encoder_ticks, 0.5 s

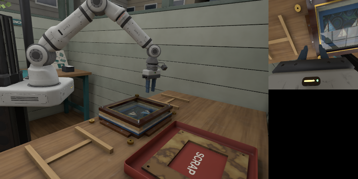R joints 2 43 89 0 49 49, 661 -27 119, 0 -1 -100, -78 -63 1, 39. Torso joints 521. Base. Camera 466 -892 351, 11 96 -26, 99 -10 5
2076,2535,3057,2043,2602,2602,39,521,0,0,2048

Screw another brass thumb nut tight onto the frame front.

2117,2661,2804,2043,2726,1818,39,521,0,0,2048
